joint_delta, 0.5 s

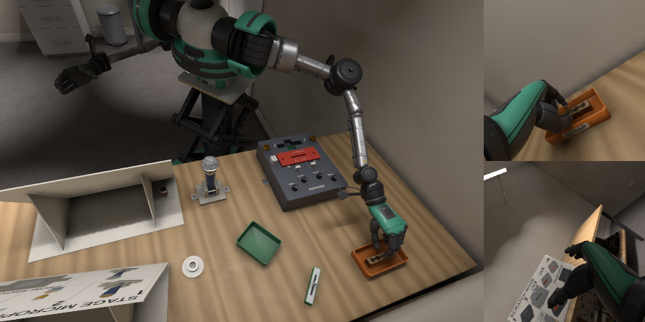R joints -37 26 32 128 142 -32 -3, 393 -299 213, 45 88 16, 89 -46 0, 96, tips 15 -12 123, 21 106 124, 4 106 125, -13 107 122, -28 104 102. L joints 115 120 -131 78 -14 -15 109, 272 827 44, 29 38 -88, -50 -72 -48, 10, tips 15 -29 124, 15 -64 126, 6 -43 74, -10 -40 66, -21 -39 60. Torso joints 218. Base. Camera 768 585 744, -58 -30 -76, -54 84 8

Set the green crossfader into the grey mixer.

L328540648624594461456499t500500500i500500500m500500500r500500500l500500500
